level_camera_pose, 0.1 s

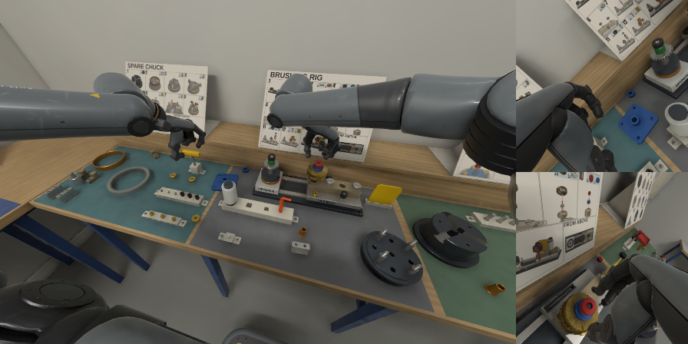R 196 336 464, 0 100 0, 100 0 -1, 39, tips 13 19 123, 26 74 124, 6 75 124, -13 42 59. L -211 312 438, -1 100 0, -43 0 -90, 29, tips 17 -15 108, 27 -77 109, 6 -44 75, -13 -40 67. Base. Head 15 42. Camera 1400, 0 67 74, 100 0 0
R549584366500600500600500499039t500500500i500500500m500500500r500500500 L447578360499600500457500410029t500500500i500500500m500500500r500500500 B500500500 E500500

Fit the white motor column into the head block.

R542584364500600500597500524060t502489500i502511500m500510500r500499506 L447578360499600500457500410030i499499500
